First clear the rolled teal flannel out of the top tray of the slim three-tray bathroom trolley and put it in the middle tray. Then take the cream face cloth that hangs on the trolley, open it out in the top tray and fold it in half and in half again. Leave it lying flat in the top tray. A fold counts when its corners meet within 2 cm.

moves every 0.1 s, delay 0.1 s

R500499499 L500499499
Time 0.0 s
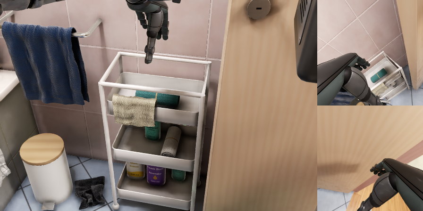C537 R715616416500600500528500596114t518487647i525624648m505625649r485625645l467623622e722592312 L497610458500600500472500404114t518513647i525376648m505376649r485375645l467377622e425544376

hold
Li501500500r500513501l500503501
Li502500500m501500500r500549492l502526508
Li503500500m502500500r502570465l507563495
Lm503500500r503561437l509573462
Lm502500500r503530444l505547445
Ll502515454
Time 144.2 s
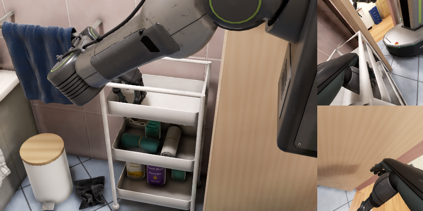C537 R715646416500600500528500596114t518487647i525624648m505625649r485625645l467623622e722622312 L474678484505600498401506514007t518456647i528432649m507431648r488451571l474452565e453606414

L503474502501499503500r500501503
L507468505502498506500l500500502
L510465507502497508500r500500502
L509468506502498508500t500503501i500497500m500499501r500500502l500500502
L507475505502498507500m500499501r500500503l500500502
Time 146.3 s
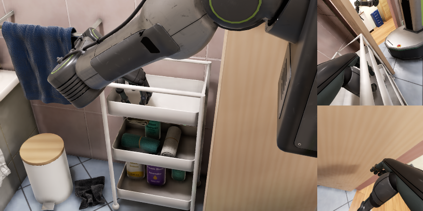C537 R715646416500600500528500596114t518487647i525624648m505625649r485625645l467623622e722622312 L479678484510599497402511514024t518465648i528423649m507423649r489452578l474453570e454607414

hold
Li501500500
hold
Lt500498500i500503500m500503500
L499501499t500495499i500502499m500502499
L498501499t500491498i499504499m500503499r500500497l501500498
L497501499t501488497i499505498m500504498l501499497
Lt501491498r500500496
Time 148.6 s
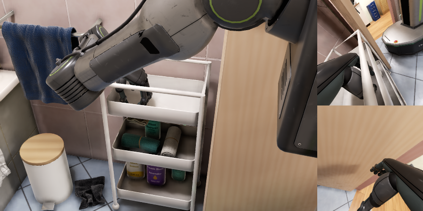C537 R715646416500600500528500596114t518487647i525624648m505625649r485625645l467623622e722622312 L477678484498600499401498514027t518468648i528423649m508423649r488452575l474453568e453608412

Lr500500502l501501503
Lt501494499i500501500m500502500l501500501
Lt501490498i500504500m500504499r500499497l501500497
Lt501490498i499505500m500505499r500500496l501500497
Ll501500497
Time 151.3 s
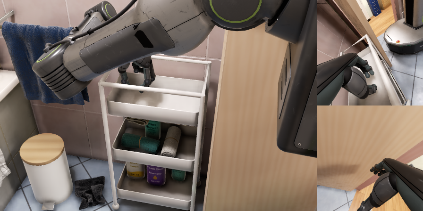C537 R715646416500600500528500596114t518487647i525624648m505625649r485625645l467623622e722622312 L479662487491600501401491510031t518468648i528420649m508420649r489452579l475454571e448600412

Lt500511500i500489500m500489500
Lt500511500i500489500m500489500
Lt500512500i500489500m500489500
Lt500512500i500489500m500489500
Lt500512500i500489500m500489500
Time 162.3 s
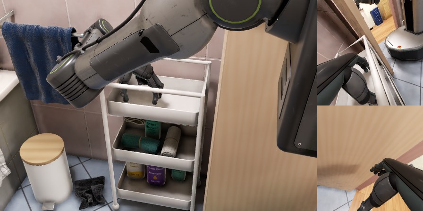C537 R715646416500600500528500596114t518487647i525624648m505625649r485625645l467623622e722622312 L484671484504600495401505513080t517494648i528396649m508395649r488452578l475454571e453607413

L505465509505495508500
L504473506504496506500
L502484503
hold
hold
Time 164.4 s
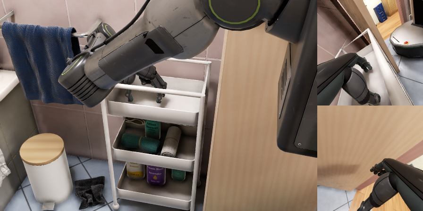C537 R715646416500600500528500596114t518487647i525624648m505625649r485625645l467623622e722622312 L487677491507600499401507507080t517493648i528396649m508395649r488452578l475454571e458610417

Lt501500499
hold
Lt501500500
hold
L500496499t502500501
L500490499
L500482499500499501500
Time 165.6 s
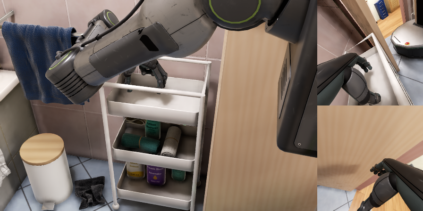C537 R715646416500600500528500596114t518487647i525624648m505625649r485625645l467623622e722622312 L487665491501600501400501504080t518493648i528396649m508395649r488452578l475454571e453605415

L501478498
hold
L500495499500500501500
hold
hold
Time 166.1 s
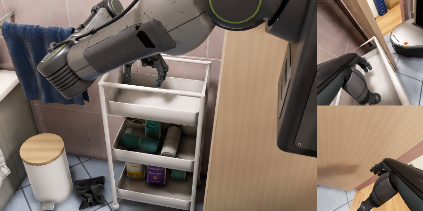C537 R715646416500600500528500596114t518487647i525624648m505625649r485625645l467623622e722622312 L487658491495600500400495504080t518493648i528396649m508395649r488452578l475454571e449601415

hold
L499505494499502498500
L498511488497503496500
L497519481495505493500
L496523477495507492500
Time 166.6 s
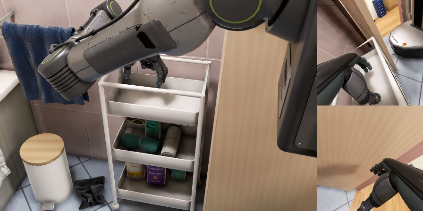C537 R715646416500600500528500596114t518487647i525624648m505625649r485625645l467623622e722622312 L486660489496600499400496505080t518493648i528396649m508395649r488452578l475454571e449602414

L496525478495507492500
L496524482496505494500
L496521488
L497518493
L497516497
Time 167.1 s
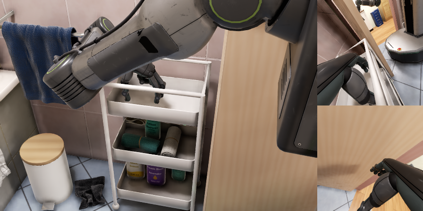C537 R715646416500600500528500596114t518487647i525624648m505625649r485625645l467623622e722622312 L485670481506600493401507513080t518493648i528396649m508395649r488452578l475454571e452606412

L498516499
L498515500
L499513499
L499508499
hold
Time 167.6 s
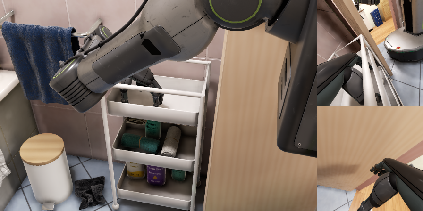C537 R715646416500600500528500596114t518487647i525624648m505625649r485625645l467623622e722622312 L484677481506600492401507513080t518493648i528396649m508395649r488452578l475454571e455609412

hold
hold
L500495500
L500489500
L500485499
L500481500t499501499
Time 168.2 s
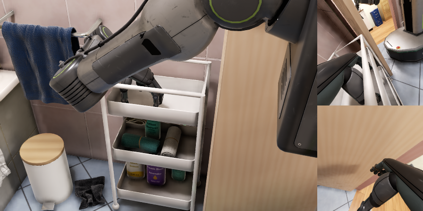C537 R715646416500600500528500596114t518487647i525624648m505625649r485625645l467623622e722622312 L484676481506600492401507513079t518493648i528396649m508395649r488452578l475454571e455609412

L501476503502498502500
L502470506503496505500
L503466509505494507500
L504464511506493508500t500499501
L504470509505494506500
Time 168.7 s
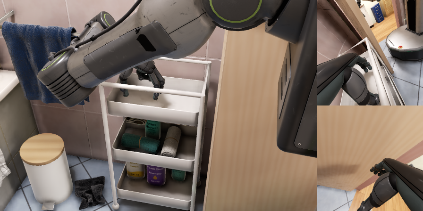C537 R715646416500600500528500596114t518487647i525624648m505625649r485625645l467623622e722622312 L484665484500600496400501509080t517494647i528396649m508395649r488452578l475454571e450604411

L503478507504496504500
L501487503502498502500
L500493501501499501500
L500497500
hold
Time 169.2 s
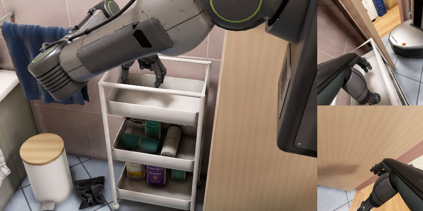C537 R715646416500600500528500596114t518487647i525624648m505625649r485625645l467623622e722622312 L485658486495600500400495504079t517493648i528396649m508395649r488452578l475454571e446600410

hold
L500492499500498501500
L499483499500496501500
L497470499500493502500
L496460498500491502500
L496451498500489502500
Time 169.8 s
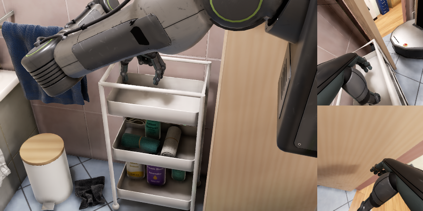C537 R715646416500600500528500596114t518487647i525624648m505625649r485625645l467623622e722622312 L484652486494600500400494499079t517493648i528396649m508395649r488452578l475454571e443596410

L496446498500488502500
L496449498500488502500
L497456498500490502500
L498468498500492501500
L498478499500495501500
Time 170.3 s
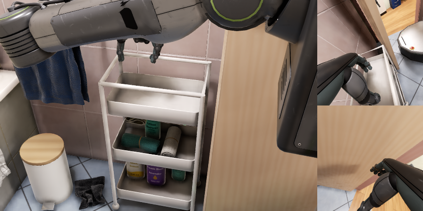C537 R715646416500600500528500596114t518487647i525624648m505625649r485625645l467623622e722622312 L482633486490600499402490483079t517493648i528396649m508395649r488452578l475454571e433578408

L499487499
hold
hold
hold
hold
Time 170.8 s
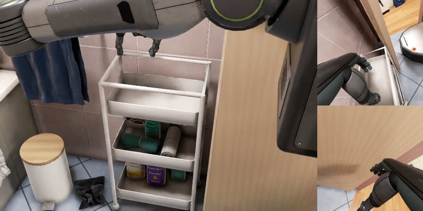C537 R715646416500600500528500596114t518487647i525624648m505625649r485625645l467623622e722622312 L482629486490599498403490480079t517493648i528396649m508395649r488452578l475454571e431572408

hold
hold
hold
hold
hold
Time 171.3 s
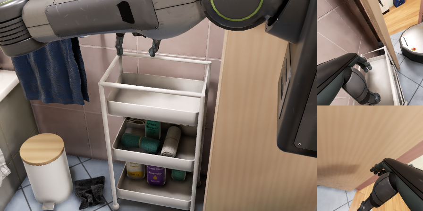C537 R715646416500600500528500596114t518487647i525624648m505625649r485625645l467623622e722622312 L482629486490599498403490480079t517493648i528396649m508395649r488452578l475454571e431572408

hold
hold
hold
hold
hold
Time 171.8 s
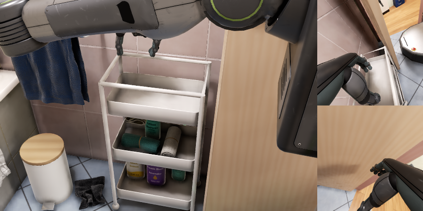C537 R715646416500600500528500596114t518487647i525624648m505625649r485625645l467623622e722622312 L482629486490599498403490480079t517493648i528396649m508395649r488452578l475454571e431572408

done
